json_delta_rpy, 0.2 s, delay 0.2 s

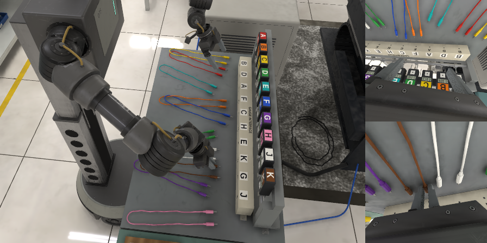R 534 -238 21, 50 -1 -87, 1 100 0, 11. L 527 177 226, 53 -14 -84, 25 97 0, 110. Base. Camera 473 -879 1178, -6 59 -81, 99 11 1

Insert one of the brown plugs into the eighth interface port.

{"right": {"position": {"x": 18.5, "y": 7.5, "z": 10.4}, "grip": 0.00}}
